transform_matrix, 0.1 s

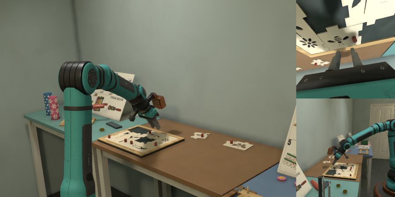R 620 473 837, 48 14 -87, -28 96 0, 32. Camera -192 -1254 1466, 40 88 -24, 90 -43 -7
matrix: -0.834 -0.276 0.477 0.620 -0.239 0.961 0.139 0.473 -0.497 0.002 -0.868 0.837; gripper: 0.032

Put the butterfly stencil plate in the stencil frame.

matrix: -0.866 -0.079 0.494 0.658 -0.068 0.997 0.040 0.424 -0.496 0.001 -0.868 0.840
